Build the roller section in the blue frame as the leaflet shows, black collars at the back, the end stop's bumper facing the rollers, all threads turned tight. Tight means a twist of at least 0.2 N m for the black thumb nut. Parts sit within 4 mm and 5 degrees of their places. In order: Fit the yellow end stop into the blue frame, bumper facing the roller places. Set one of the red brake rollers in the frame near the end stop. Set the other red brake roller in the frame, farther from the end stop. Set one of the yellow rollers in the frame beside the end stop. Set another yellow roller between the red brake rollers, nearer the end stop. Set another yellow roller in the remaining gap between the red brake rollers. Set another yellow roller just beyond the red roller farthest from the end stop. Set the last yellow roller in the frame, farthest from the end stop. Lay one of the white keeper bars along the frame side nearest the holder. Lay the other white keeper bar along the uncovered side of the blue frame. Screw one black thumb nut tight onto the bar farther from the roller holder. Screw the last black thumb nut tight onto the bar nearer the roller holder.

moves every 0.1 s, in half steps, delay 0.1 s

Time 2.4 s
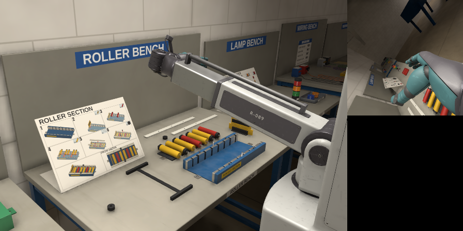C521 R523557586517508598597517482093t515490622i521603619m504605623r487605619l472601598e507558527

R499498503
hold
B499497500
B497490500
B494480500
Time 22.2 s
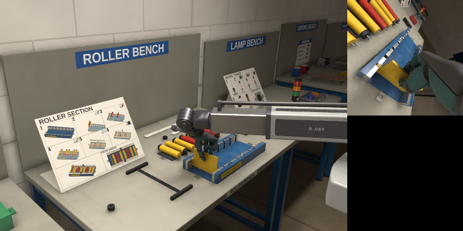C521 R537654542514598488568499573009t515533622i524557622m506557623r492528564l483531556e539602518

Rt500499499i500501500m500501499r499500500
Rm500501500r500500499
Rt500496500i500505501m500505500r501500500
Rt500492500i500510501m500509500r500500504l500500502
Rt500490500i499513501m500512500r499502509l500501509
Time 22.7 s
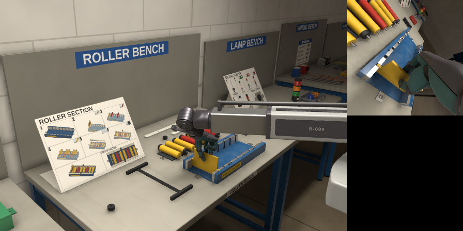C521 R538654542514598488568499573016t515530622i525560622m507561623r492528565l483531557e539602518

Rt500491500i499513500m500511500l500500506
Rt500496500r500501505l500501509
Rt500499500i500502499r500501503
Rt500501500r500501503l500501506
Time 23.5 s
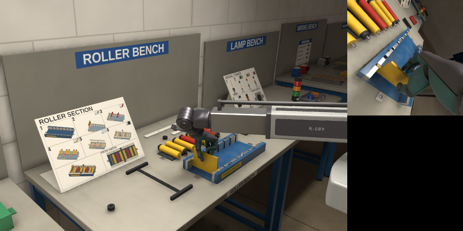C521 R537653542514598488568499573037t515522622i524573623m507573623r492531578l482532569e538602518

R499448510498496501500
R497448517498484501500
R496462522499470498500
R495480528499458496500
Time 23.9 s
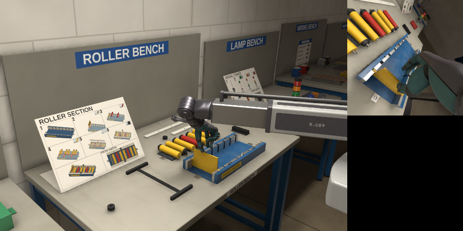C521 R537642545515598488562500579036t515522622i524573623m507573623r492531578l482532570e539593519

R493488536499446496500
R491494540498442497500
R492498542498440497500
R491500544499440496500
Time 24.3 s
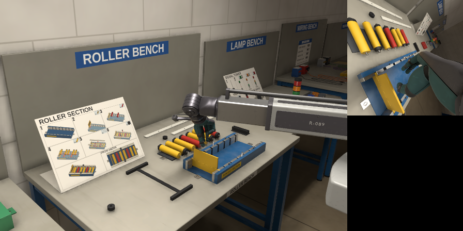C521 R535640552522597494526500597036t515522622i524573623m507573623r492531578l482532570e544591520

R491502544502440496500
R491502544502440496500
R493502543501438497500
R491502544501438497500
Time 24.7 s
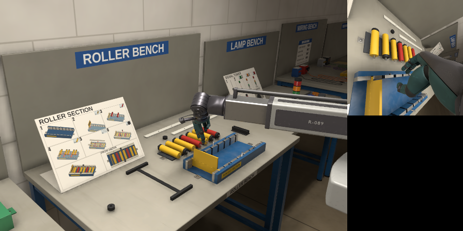C521 R533640562526596505480500598036t515522622i524573623m507573623r492531578l482532570e552591523

R494500545502440496500
R494500545503440498500
R494502545503440498500
R492502546503440498500
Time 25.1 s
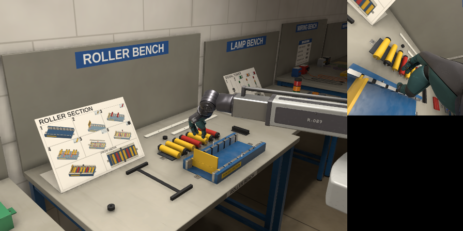C521 R532640572524595518438501579036t515522622i524573623m507573623r492531578l482532570e561591531

R492502546502440499500
R494504548503440501500
R495506547504440499500
R496508544504440499500
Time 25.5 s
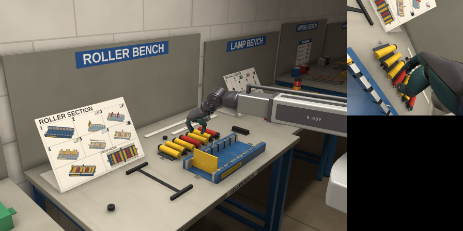C521 R530641582515594530410501543036t515522622i524573623m507573623r492531578l482532570e569592543

R494510545503440501500
R496512544503440501500
R496514541504440502500
R496516541504438502500
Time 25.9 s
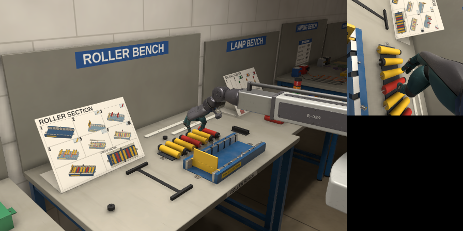C521 R528643591500593537400501498036t515522622i524573623m507573623r492531578l482532570e574594558

R495518539504440502500
R497520538504440502500
R498520537504440502500
R497522536504444502500
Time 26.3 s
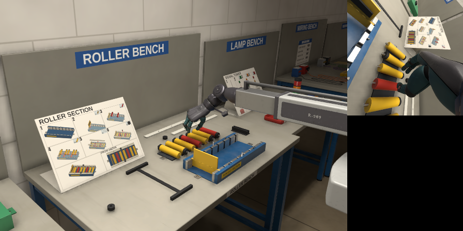C521 R526646599484592537409501459036t515522622i524573623m507573623r492531578l482532570e576598577

R496526537501450502500
R495526532501464502500
R497524528501478502500
R498516518500490500500
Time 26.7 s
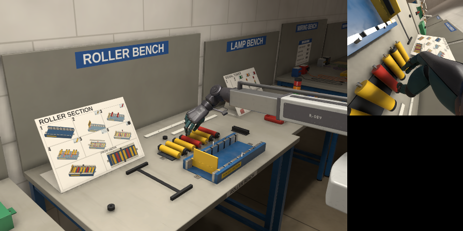C521 R525652606469590529431500427036t515522622i524573623m507573623r492531578l482532570e574603594

R498508508
hold
hold
hold
R501506502
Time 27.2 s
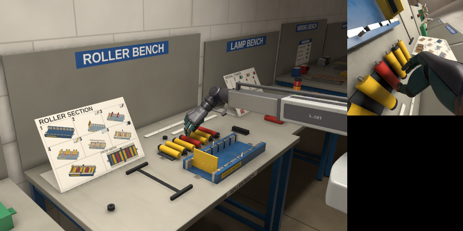C521 R525654608469591528433500426036t515522622i524573623m507573623r492531578l482532570e573605597

R501516502
R501528502500502500500
R501536502
R501536502
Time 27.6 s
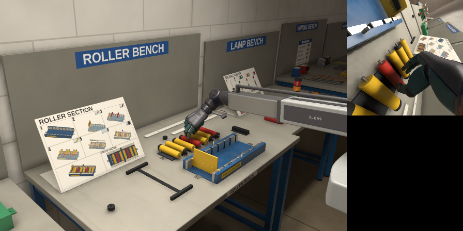C521 R525658608469591529433500426036t515522622i524573623m507573623r492531578l482532570e573608597

R501532502
R500524500
R500516500
R500510500
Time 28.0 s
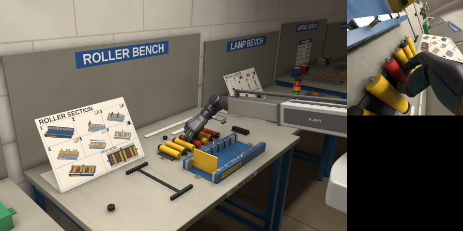C521 R525665608469591529433500426036t515522622i524573623m507573623r492531578l482532570e573614597

hold
R501500502
hold
Rt500501500i500499500m500498500
Rt500505500i500495500m500495500
Rm500495500
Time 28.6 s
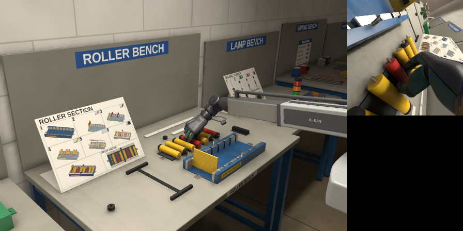C521 R525665608469591529433500426036t515522622i524573623m507573623r492531578l482532570e573615597

Ri500495500m500495500
Rt500501500i500499500m500499500
Rt501515496i499493499m499493498r500500497l500500499
Rt503529488i498486496m499486494r500499496l501499496
Rt505538481i497480494m499481491r500499496
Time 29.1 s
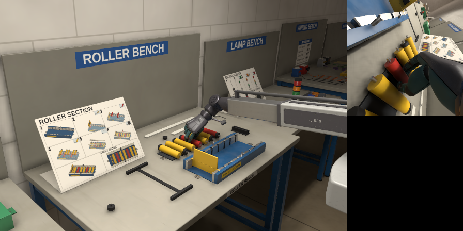C521 R525665608469591529433500426028t515525622i524568623m507568623r492531578l482532570e573615597

R498498501t505537482r500499496l502499496
R498488501t505537482i498479494m499481492r500499496l502500496
R500472500r500499496l501500496
R504450495t505535483i498480494r500499496l501499496
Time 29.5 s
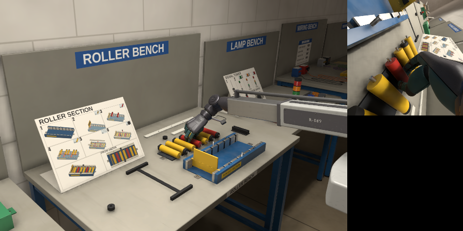C521 R525664608469591529433500426024t515528621i523568623m507566622r492530574l483531565e573614597

R507434488t504532486i498482495m499483493r500499496l500499496
R514444474t504528488i498484496m499485494r500499496l500500496
R524462457t503526490i498485497m499487495r500499496
R537480434t503523491i498487497m499488495r500499496l500500498
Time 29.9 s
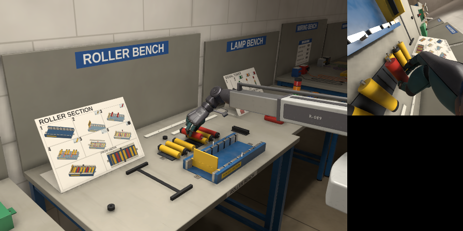C521 R526653605469591529433500426025t515527621i524568623m507567623r492529569l483530559e574604594

R547488413t502522492m499488496r500500496
R552492402t502519493i499488497m499490496
R556494397t502519494i499489498
R558498396t502520493i498489497r500501497
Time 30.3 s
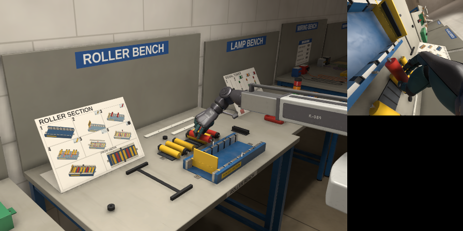C521 R536649587469590529432500426025t515527622i524568623m506567623r492528565l483531557e585601576

R556502397t503524491i498486497m500488496
R550510409t503526490
R541516424499500498500t503529488i498484496m500486495
R525518452m499486494
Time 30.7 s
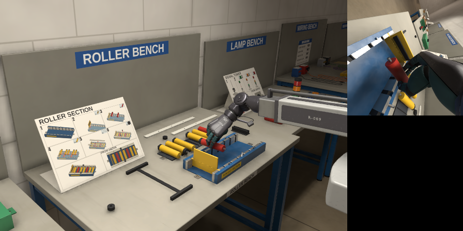C521 R548650564469590529432501426025t515527622i524567623m506566623r492529564l483531557e598601554

R514518474t503528489i498485496m499487495
R506512491t503526490
Rt503525490i498486496m499488495
Rt503524491i498487497m499489496
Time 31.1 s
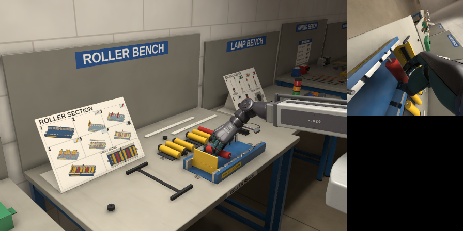C521 R552654557469590529432501426025t515527622i524567623m506566623r492529564l483530557e601604547

Ri498488497
Rt503525491i498487497
R502508503502500503500
R502516503503500505500
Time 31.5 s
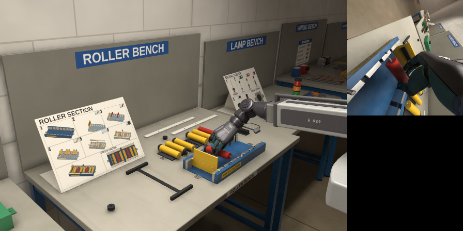C521 R552654557469591529432501426025t515527622i524568623m506566623r492529564l483530557e601604547

R501522502503500505500t502524492
R501526502t502523492
R501522502m500490496
R499518503t502522492i499487497
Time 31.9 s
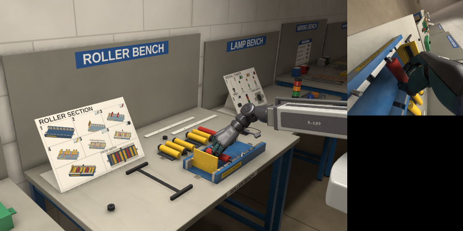C521 R552659557466589531432500426025t515527622i523568623m506566623r492529564l483530557e603608546

Ri499488497
R501502502
hold
Rt502523491i498487497
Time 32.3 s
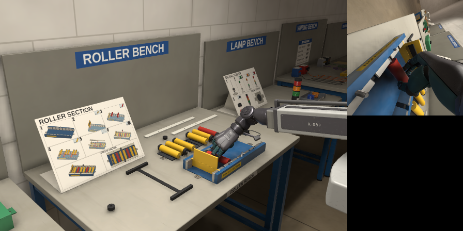C521 R552661557466589531432500426025t515527622i524568623m506566623r492529564l483530557e603610546

Rt501518494i498490498m500492497
Rt500506498i500497499m500497499r500500499
Rt500499500i501500500m500501500r500500499
Ri500501500r499500500
Rt500499500m500501500r499500500
Ri500501500m500501500r500500499
Rt500497500i500503500m500503500r500500499
Rt500496500i500504500m500504500
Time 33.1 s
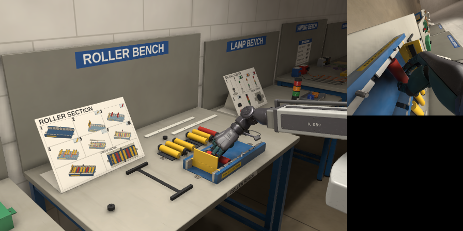C521 R552661557466589531432500426029t515524622i524570623m506568623r492529564l483530557e603610546

Ri500503500r500500501l500500502
Rt500499500i500501500m500502500r499501505l500500506
Rm500501500r499501506l500499507
R498490501l500501508
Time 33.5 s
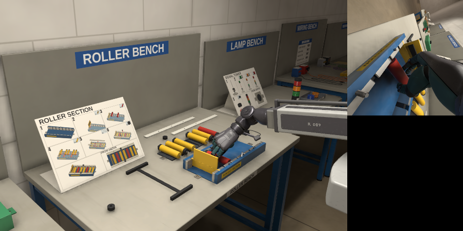C521 R552661557466589531432500426037t515521622i524573623m506572623r492529566l482530558e603610546

R499474503r500500506l500501504
R500452507r500500505l500501503
R500440514r500500505l501501502
R500446529r500502504l500502505
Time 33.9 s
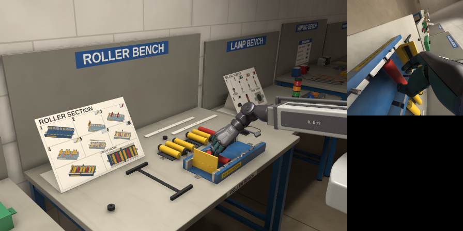C521 R552655557466589531432500426036t515522622i524573623m506573623r492530574l482531565e603605547

R499462549
R497478574l500501504
R497488596
R497494610l500500501
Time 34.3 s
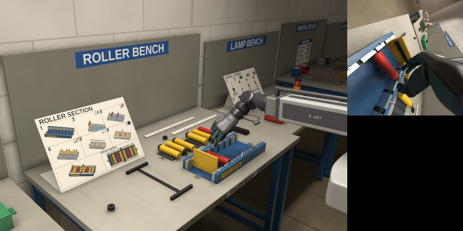C521 R552646568466589531432500426036t515522622i524573623m506573623r492532578l482532570e602598556

R497498618
R498500619
R500502618
R499502616
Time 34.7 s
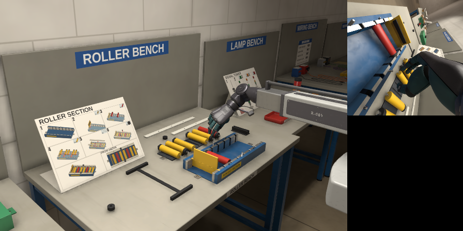C521 R552645593466589531433500426036t515522622i524573623m506573623r492532578l482532570e599597580

R498504619
R497512618
R498520612
R499530595
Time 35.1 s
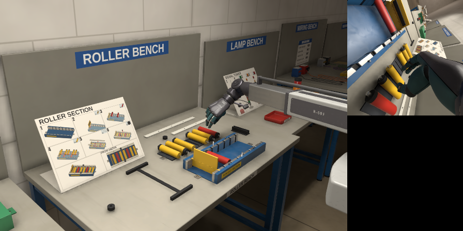C521 R552646616466589531433500426036t515522622i524573623m506573623r492532578l482532570e597599605

R500534575
R499530552500502500500
R499520527
R499510510
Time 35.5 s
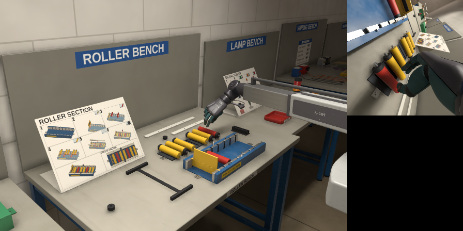C521 R551653636466589530432500426036t515522622i524573623m506573623r492532578l482532570e596605621

hold
hold
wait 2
R499500498
hold
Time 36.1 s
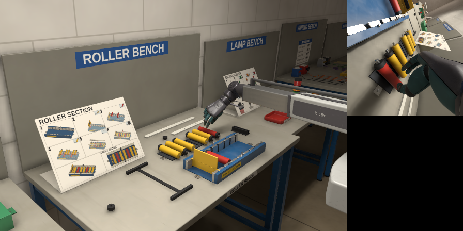C521 R551654637467589531432500427036t515522622i524573623m506573623r492532578l482532570e596606622

hold
hold
R500506500
R500516500
